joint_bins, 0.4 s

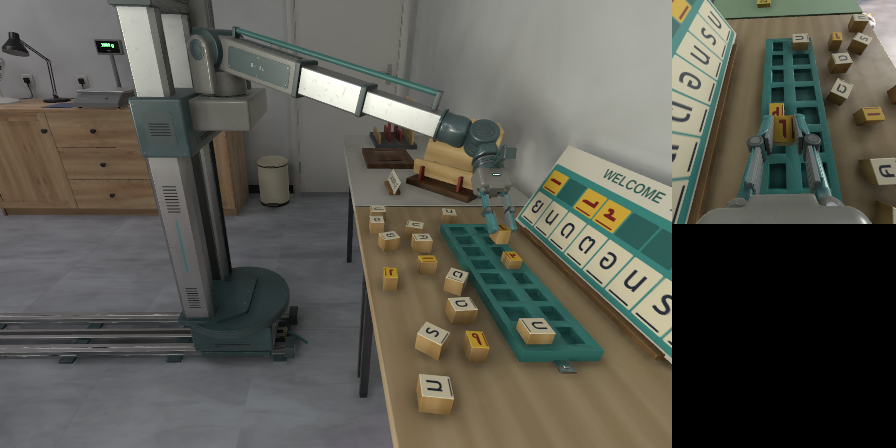R joints 29 77 174 180 126 60 82, 746 -564 89, 0 -79 -61, -100 0 0, 25. Torso joints 695. Base. Camera 372 -1203 421, 3 89 -46, 100 -3 1

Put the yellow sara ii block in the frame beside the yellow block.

126 123 132 132 126 128 134 1 128 128 128 128
